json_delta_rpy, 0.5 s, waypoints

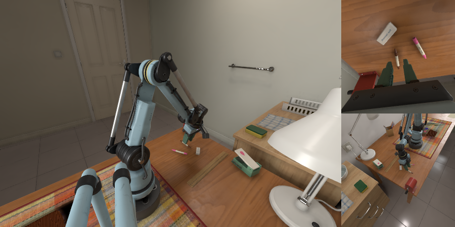R 282 234 47, -14 30 -95, -91 -41 0, 30. Camera 24 -351 502, 24 87 -42, 96 -26 0

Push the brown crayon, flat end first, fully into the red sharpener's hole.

{"arm": {"position": {"x": 4.2, "y": -4.7, "z": -26.6}, "rotation": {"roll": 0.0, "pitch": -0.1, "yaw": -2.5}, "grip": 0.24}}
